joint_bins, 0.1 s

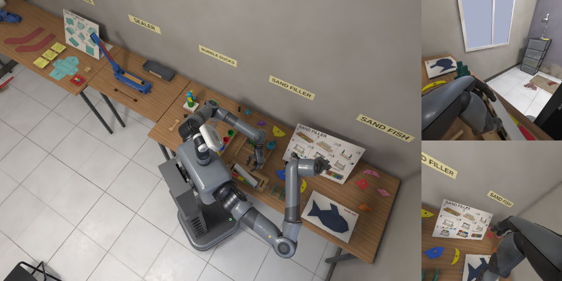R joints 31 82 4 131 80 -95 48, 492 -290 520, 0 0 -100, 100 0 0, 96, tips 17 -13 122, 29 106 123, 6 107 125, -18 107 121. L joints 45 42 -67 101 106 -64 -24, 359 -7 120, -61 0 -80, -4 100 4, 22, tips 17 -20 124, 26 -72 125, 6 -44 75, -13 -40 66. Torso joints 756. Base. Camera -134 -493 1798, 20 42 -89, 86 -50 -5

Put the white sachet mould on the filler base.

128 128 128 128 128 128 128 255 128 128 128 128 128 128 128 128 128 128 128 128 125 130 127 126 125 137 146 44 127 132 129 128 123 130 128 129 129 128 128 128 128 128 128 128
